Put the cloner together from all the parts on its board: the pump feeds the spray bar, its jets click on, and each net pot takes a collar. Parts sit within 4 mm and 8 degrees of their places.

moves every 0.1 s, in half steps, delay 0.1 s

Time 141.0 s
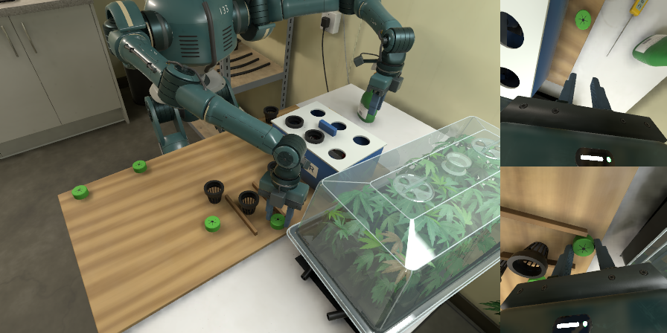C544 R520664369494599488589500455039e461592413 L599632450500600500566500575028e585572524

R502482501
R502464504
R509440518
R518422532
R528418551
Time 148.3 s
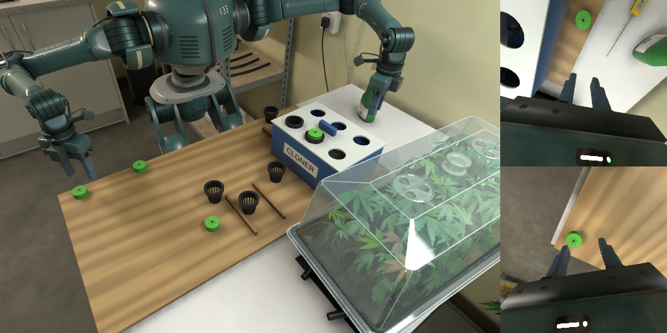C544 R386650395501600500598499479054e338602454 L599631450500600500566500575028e585572524

R484502497
R494500498
hold
hold
hold
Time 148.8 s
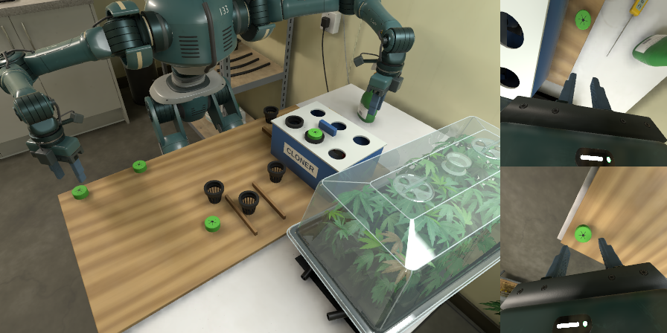C544 R382651394500600500598500480054e338602454 L599632450500600500566500575028e585572524

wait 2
R501510506
R501524508
R501548506e498506509
R500564500e500506503
R500554500
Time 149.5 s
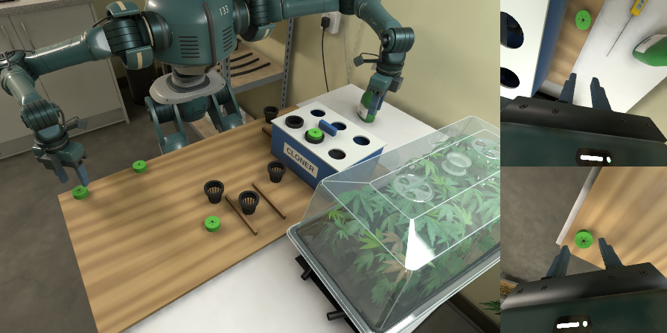C544 R382660395500600500598500480054e338603456 L599632450500600500566500575028e585572524

R500530500
R500512500
hold
hold
hold
R500498500500500500482
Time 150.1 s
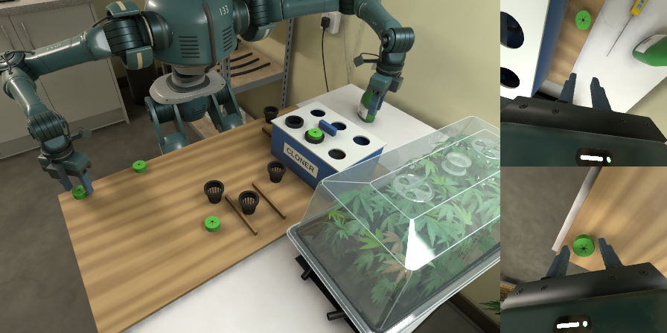C544 R382664395500600500598500480054e338602455 L599632450500600500566500575028e585572524

hold
hold
hold
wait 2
R504492501
R512476504
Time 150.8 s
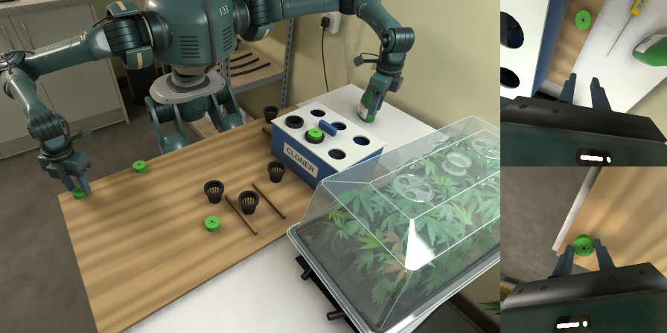C544 R382664395500600500598500480039e338602455 L599632450500600500566500575028e585572524

R534464509
R563460517e505496471
R585462525e509476451
R599466531501500498500e515458433
R607472532
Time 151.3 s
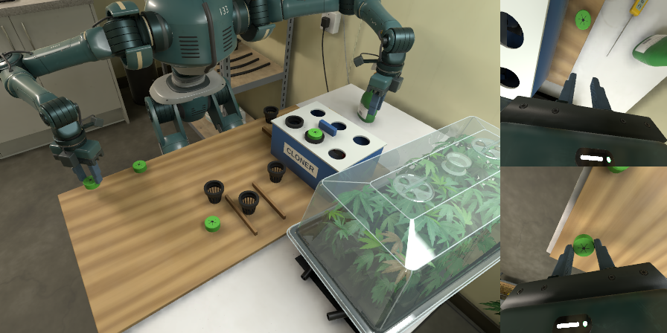C544 R394655398499600500598501480039e339600449 L599632450500600500566500575028e585572524

R607474532
R607474532
R607474532
R607472532501500498500
R609472531
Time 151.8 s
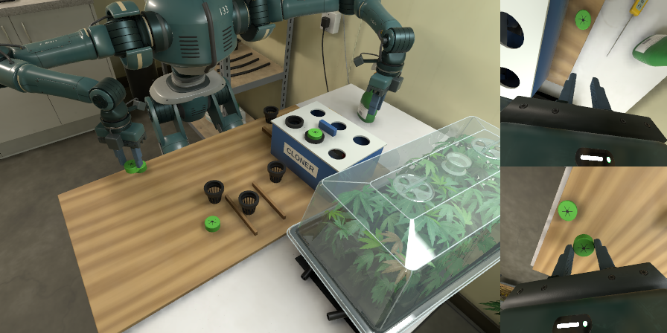C544 R423648406499600500598501480039e350585425 L599632450500600500566500575028e585572524

R609474531
R609474531501500498500
R607472530
R608472528
R608474528
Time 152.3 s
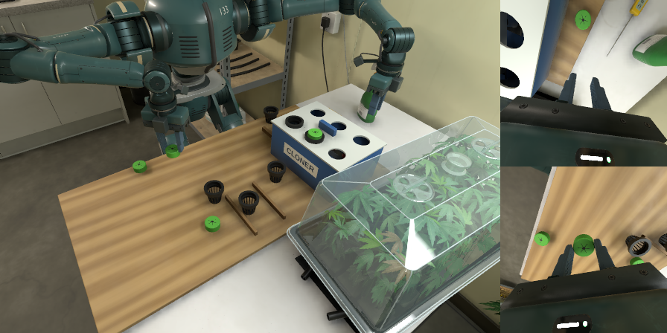C544 R451640415500600500598500480039e378571404 L599632450500600500566500575028e585572524

R607474530e620462478
R607472530
R608472528
R607474530
R607474530
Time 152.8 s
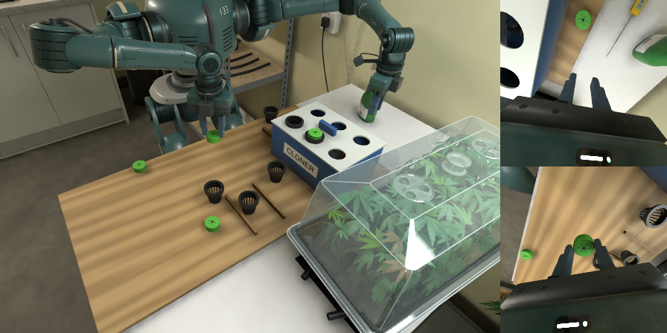C544 R483633423500600500598500480039e416562399 L599632450500600500566500575028e585572524

R607472530e608486522
R607472530500500500500e604486530
R608474528e602494536
R610476529e597498542
R609482531e595504548
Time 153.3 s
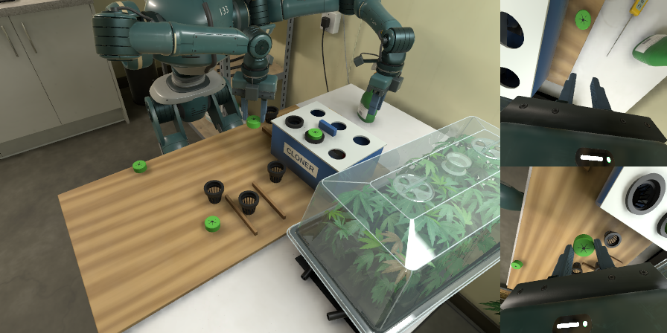C544 R511625431499600500598501480039e444560407 L599632450500600500566500575028e585572524

R607488530e593510554
R591496524e578514550
R564502516e554512538
R537502509
R517502504
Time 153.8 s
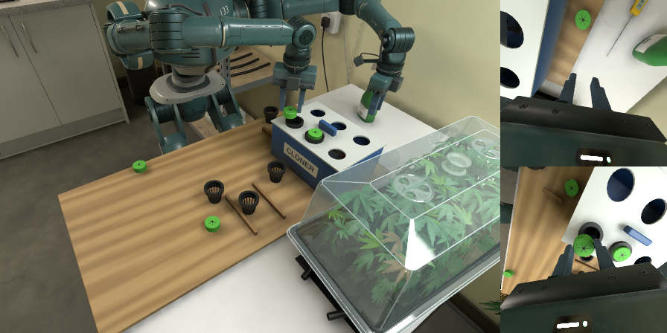C544 R534623438499600500598501480039e462562419 L599632450500600500566500575028e585572524

R507500501
hold
hold
hold
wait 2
R503508497
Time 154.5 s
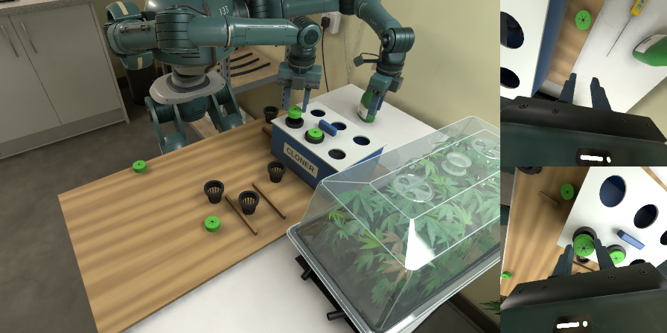C544 R535623438500600500598500480039e463563419 L599632450500600500566500575028e585572524

R502514494497500500500
R503518497
R500516500
R500518500499500502500
R500518500
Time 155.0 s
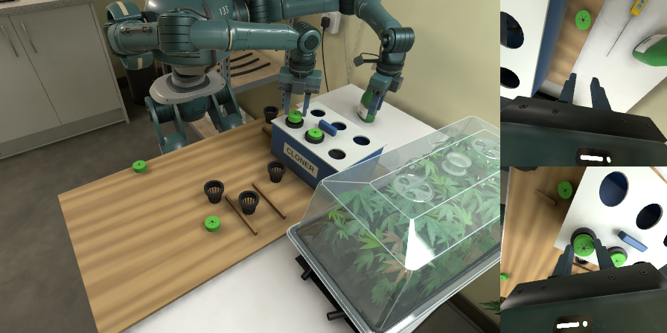C544 R536627437500600499598500480039e464564419 L599632450500600500566500575028e585572524

R500518500
R500514500
hold
hold
hold
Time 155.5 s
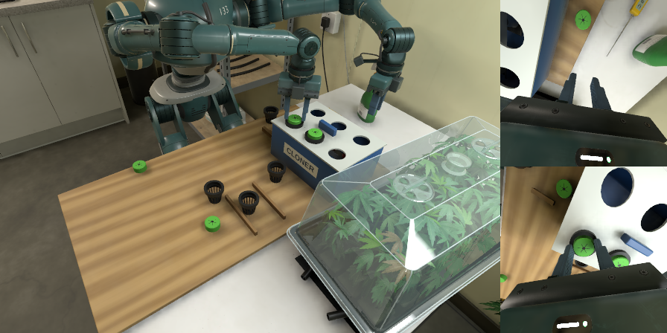C544 R536630437499600498598500480039e464566419 L599632450500600500566500575028e585572524

R500500500500500500513 L500500500500500500540
L500500500500500500540
L500500500500500500538
hold
hold
hold
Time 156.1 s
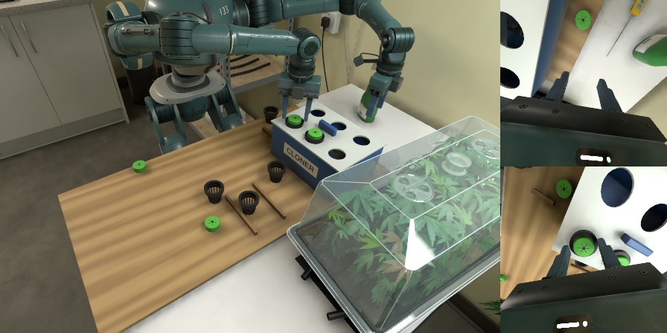C544 R536630437499600498598500480052e464566419 L599632450500600500566500575058e585572524

hold
hold
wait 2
R497492497
R492478494
R481468482500498500500 L493496497500498500500
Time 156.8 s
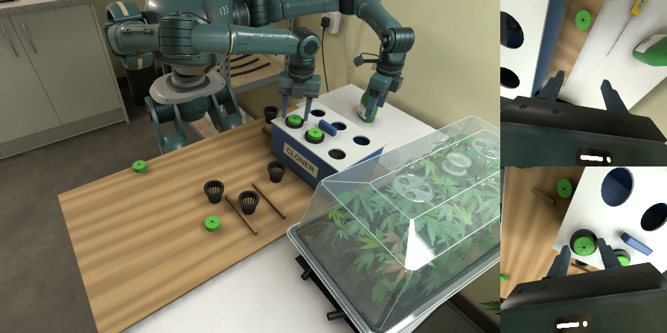C544 R535628437499600498598500480052e463565419 L599632450500600500566500575069e585572524

R462468464 L480488489498494499500
R442478448501496498500 L458478476498488499500
R426492435501494498500 L432468463498480496500
R418502426500494500500 L412466453497474495500
R416506425502494501500 L405468449497472495500e482466455
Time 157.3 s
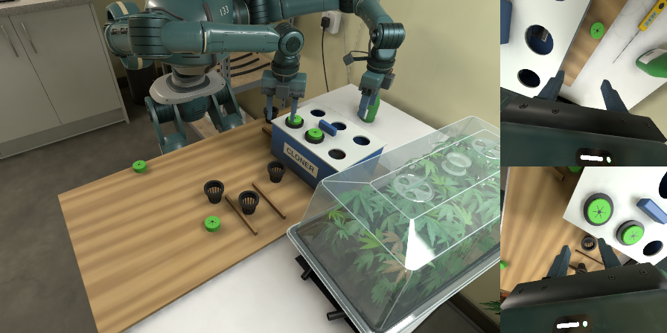C544 R522624425500600498599499484052e451562410 L588626444502600499558500582069e584570521

R418508426502494501500e412500463 L403478448498472496500
R416508425500494500500 L402484449498470496500
R416508425499494502500 L402490449497470495500
R418508426499494502500 L400494448497470495500
R418510426502494501500 L402500447499470494500
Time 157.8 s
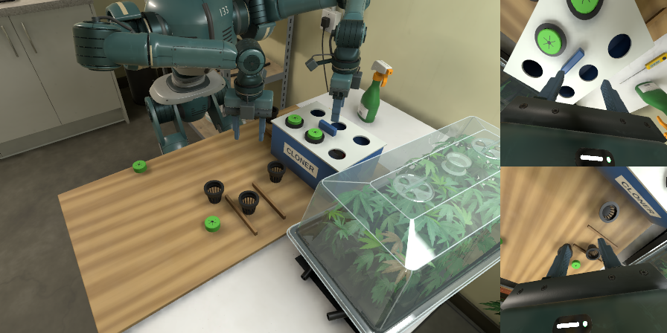C544 R498626403500600499599500490052e423564399 L559621429507600497532500595069e576562503

R416508425502494501500 L402504447499470494500
R416508425500494500500e420510495 L402506447498470493500e443484424
R418508426500494500500e423508500 L402512449497470495500e438488424
R419508425500494500500 L408524452498472496500e438502427
R419508425500494500500 L417542456498476496500e440516431
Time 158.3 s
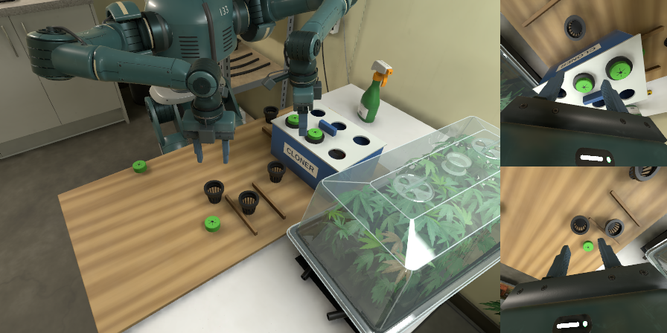C544 R477628386500600500600500495052e405566398 L536624417512599499507500600069e564559486

R419508425499494502500 L435564466498480496500e450528441
R418508426499494502500 L455584479500488497500e465538457
R418508426500494500500 L478582490500494500500
R418508426500494500500 L489562494
R418506426499494502500 L495536496498498499500
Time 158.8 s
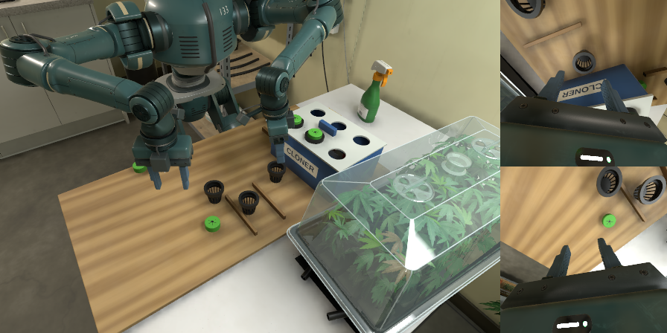C544 R453631364501600500600499501052e387572400 L523643410514599501494500600069e553568471

R421506426499494502500 L500518500
R432508438500494500500
R453506457500496500500 L500502500
R475502477 L500500500
R489500488
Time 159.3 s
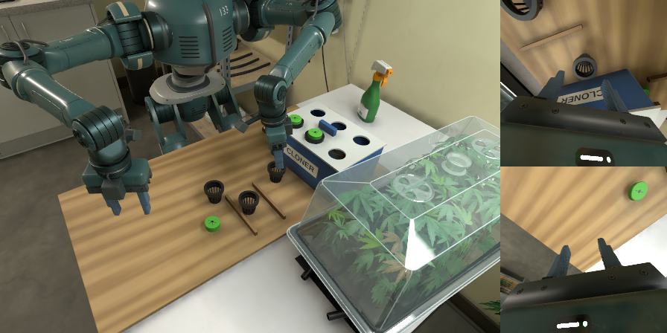C544 R438632351500600500600500505052e383575401 L522645410514599501494500600069e552569471

hold
R498500499
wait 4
L497510500
L497522500
L497538500
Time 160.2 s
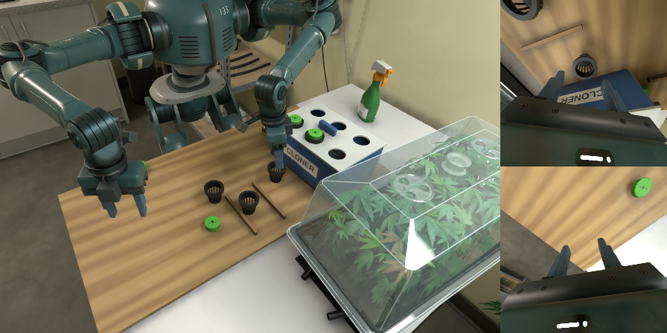C544 R437632350500600500600500505052e383575401 L522646410514599501494500600069e552570471

L500546500
L500540500
L500526500
L500512500
hold
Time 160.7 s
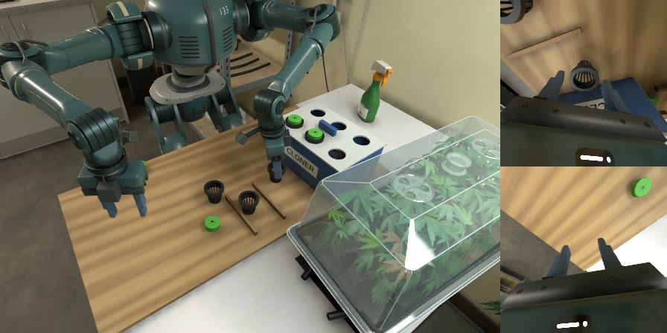C544 R437632350500600500600500505052e383575401 L522655410515599501494500600069e552575469

L500500500
hold
L500500500499500502482
hold
hold
hold
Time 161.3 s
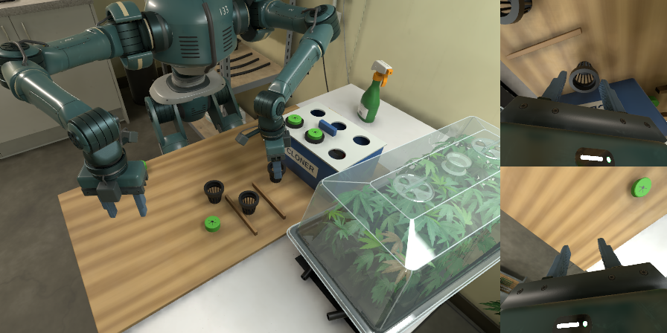C544 R437632350500600500600500505052e383575401 L522656410514599500494501600057e552575469

L499496502
L500482500
L503462500
L507432503
L511406506501498498500
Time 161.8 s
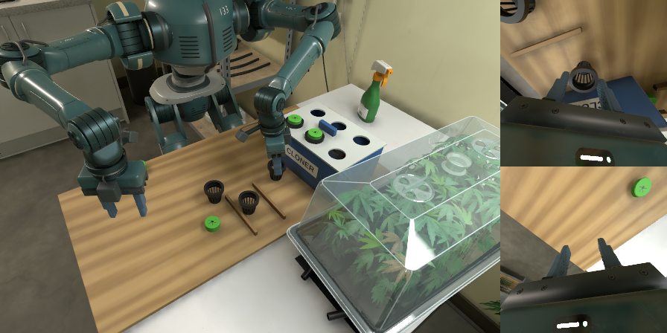C544 R437632350500600500600500505052e383575401 L522650410514599500494501600053e553571471

L515390507500496500500
L518390509502496501500e507442526
L527394511502496501500e509444530
L534400515501494498500
L554420528501490498500
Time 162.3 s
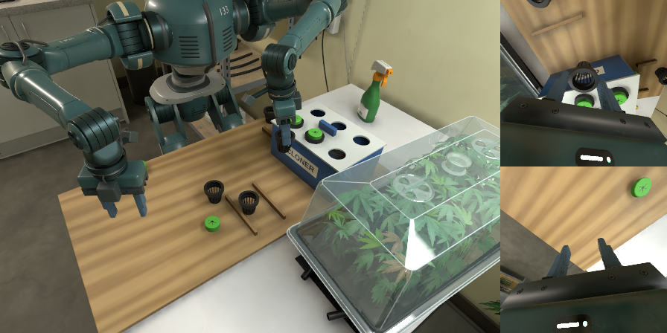C544 R437632350500600500600500505052e383575401 L528622413514599501491500600053e556557478

L576442540500488500500
L592468548500486500500
L598484551501484498500
L600494552501484498500
L598502551500484500500e541504564
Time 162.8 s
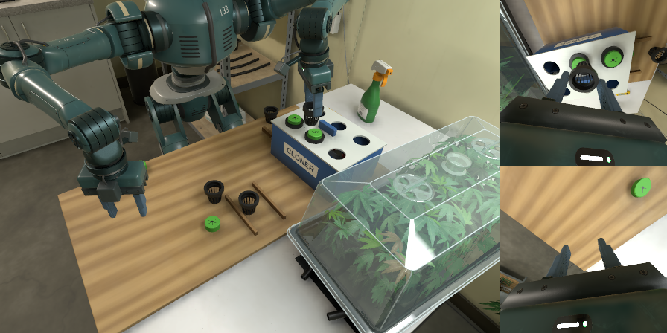C544 R437632350500600500600500505052e383575401 L547611423514599503480500598053e566554491

L589516546500486500500
L571528536501488498500
L545534524501492498500
L526532513
L511522506500498500500
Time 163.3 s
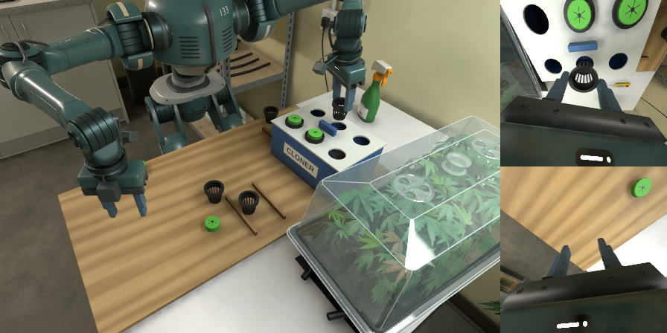C544 R437632350500600500600500505052e383575401 L568617434514599504469500595053e575558505

L504510501
L500504500
hold
hold
hold
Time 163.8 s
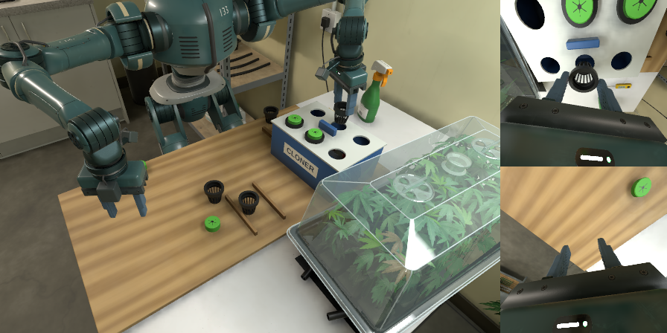C544 R437632350500600500600500505052e383575401 L569619434514599504468500595053e576558505

hold
L499510502
L496526502
L499554502
L499574502
L499562502
L500534500
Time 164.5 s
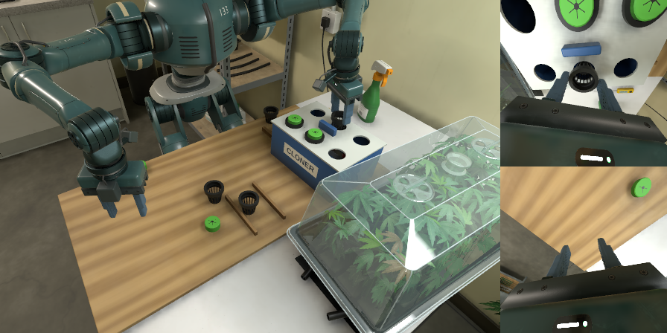C544 R437632350500600500600500505052e383575401 L568629435514599505468500595053e577563504

hold
hold
hold
L500502500500500500516
hold
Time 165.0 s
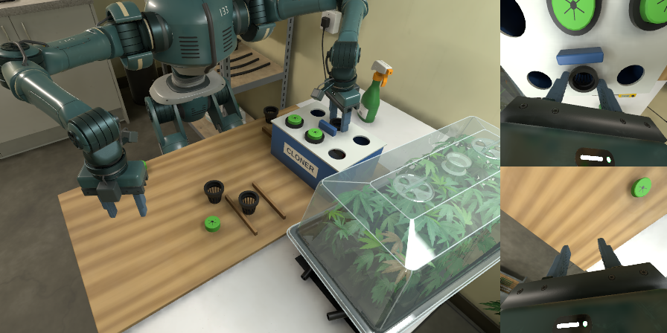C544 R437632350500600500600500505052e383575401 L568633435514599504468500595054e577565504

hold
hold
L500490500
L499474502e496482505
L491458508499504502500
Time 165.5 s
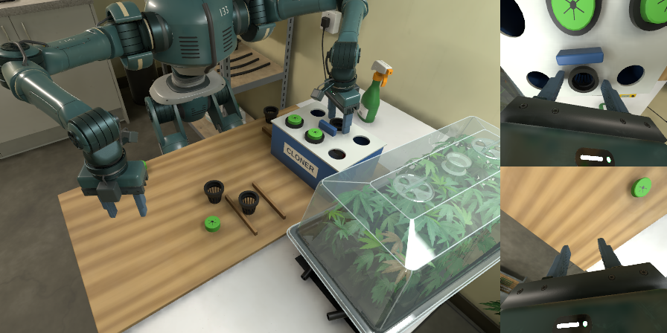C544 R437632350500600500600500505052e383575401 L568632435514599504468500595069e577563504

L480448522499510504500
L466454539500518510500
L449472554499526514500
L439492566496530517500
L435504571498532519500
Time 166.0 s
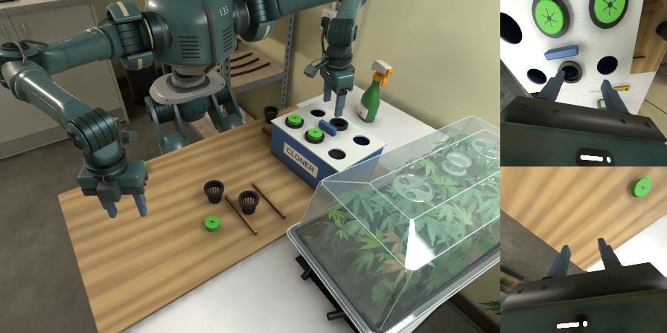C544 R437632350500600500600500505052e383575401 L559622444507600501483500599069e580561516

L434512573499532520500e515512555
L431518573502532520500
L433520574502532520500
L433526574502532520500
L434536575503532518500
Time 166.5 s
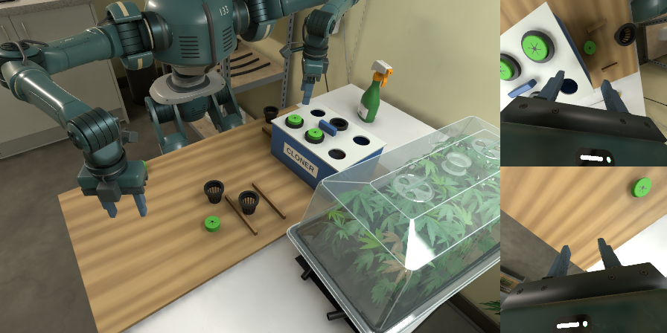C544 R437632350500600500600500505052e383575401 L543625461492600501510500600069e583564527

L435548574506532518500e508526525
L439560569506530518500e506524515
L442566566506528515500
L453556555506524512500
L467538538504516508500
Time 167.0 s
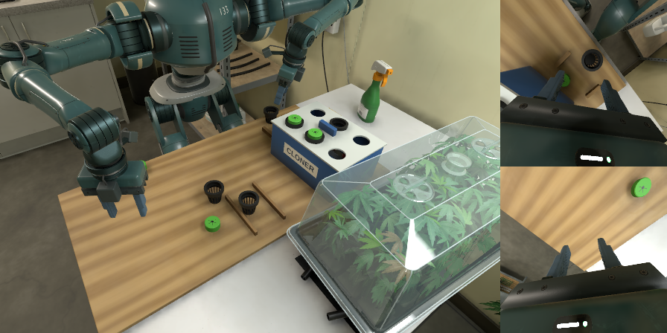C544 R437632350500600500600500505052e383575401 L525641482478597510539500592069e586573532

L482522522503508505500
L492512509
L497504503500502503500
hold
L500500500500500500500
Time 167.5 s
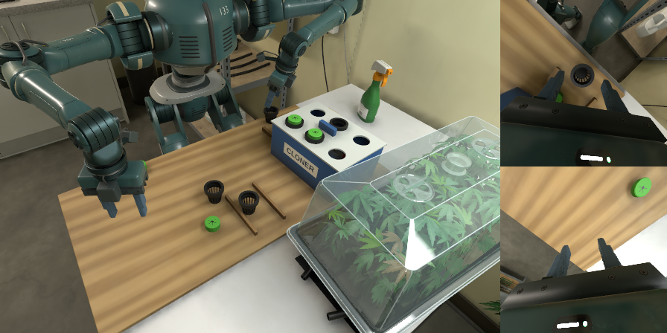C544 R437632350500600500600500505052e383575401 L522645486475596513545500589069e586575532

L500500500
hold
hold
L500510500
L500522500
L500538500
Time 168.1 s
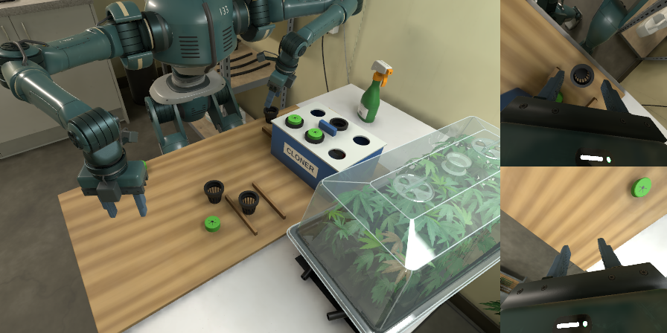C544 R437632350500600500600500505052e383575401 L522646486475596513545500589069e586576531

L500546500
L500540500
L500526500
L500512500
hold
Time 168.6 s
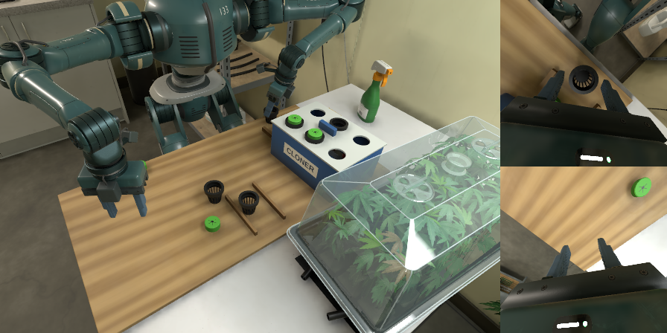C544 R437632350500600500600500505052e383575401 L522655486475596513545500589069e586580529

hold
L500500500498500499482
hold
L500500500500500500500
hold
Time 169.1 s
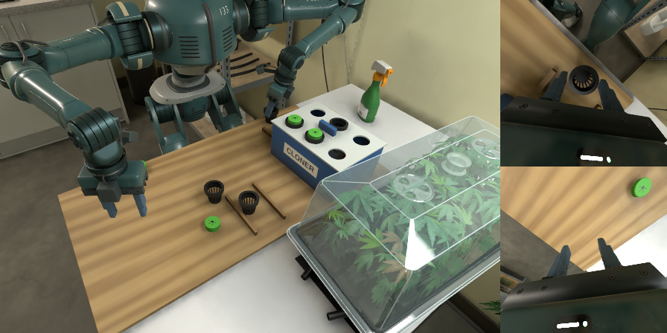C544 R437632350500600500600500505052e383575401 L522656486476596512545500589054e586580529

L500496500
L503482497
L508462491e498476506
L519438479
L532418467
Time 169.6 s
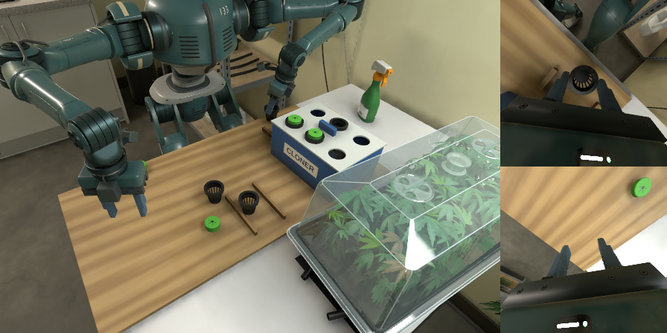C544 R437632350500600500600500505052e383575401 L523650484476596512545500589053e586576531

L542410457
L547410451
L550412448
L552416445e493466487
L559430440e492470475
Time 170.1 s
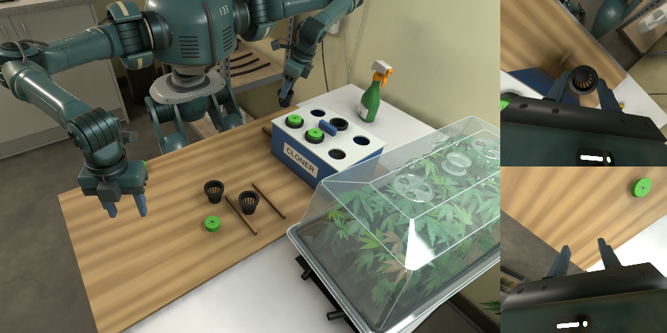C544 R437632350500600500600500505052e383575401 L535627473475596512545500589053e585568531

L564448433e492478465
L570474428e492488455
L570494428500500500500e493496451
L555508444
L534512464
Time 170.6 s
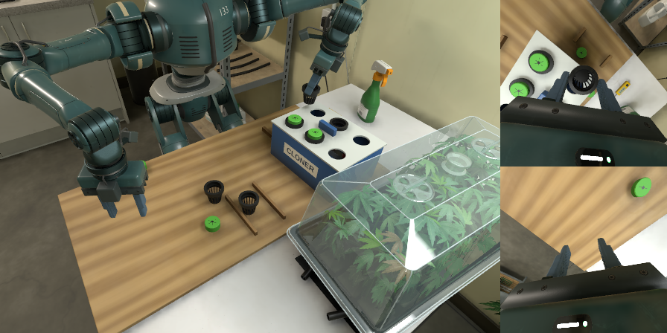C544 R437632350500600500600500505052e383575401 L552617455475596513545500589053e583565520

L518510481
hold
L503502497
hold
hold
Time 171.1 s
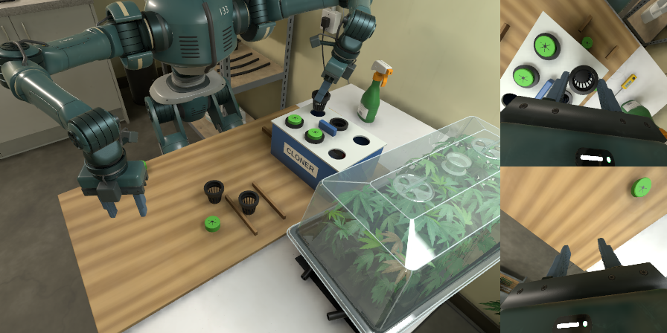C544 R437632350500600500600500505052e383575401 L556619451475596512545500589053e582566518

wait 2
L500510503
L501526506
L502554504
L502572501
L500558500
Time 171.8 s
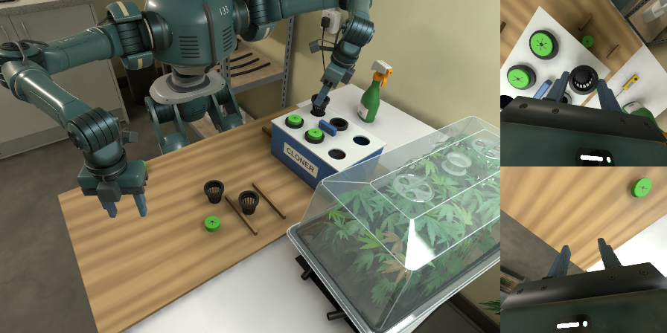C544 R437632350500600500600500505052e383575401 L556624452476596512545500589053e583568519

L500530500
R500500500 L499510502
hold
hold
hold
